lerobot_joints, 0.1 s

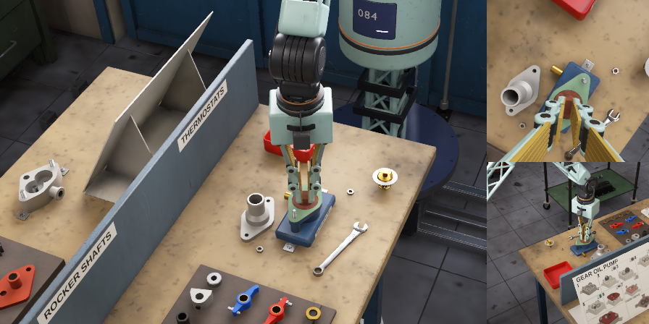R joints -8 49 92 0 39 -16, 875 113 91, 0 0 -100, -40 91 0, 11. Torso joints 165. Camera 1946 618 1296, -63 -38 -68, -44 89 -9
{"j1.pos": -7.6, "j2.pos": 49.0, "j3.pos": 91.8, "j4.pos": 0.0, "j5.pos": 39.1, "j6.pos": -16.2, "grip.pos": 6, "t1.pos": 164.5}

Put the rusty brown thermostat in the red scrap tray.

{"j1.pos": -7.6, "j2.pos": 48.7, "j3.pos": 91.8, "j4.pos": 0.0, "j5.pos": 39.4, "j6.pos": -16.2, "grip.pos": 0, "t1.pos": 164.5}
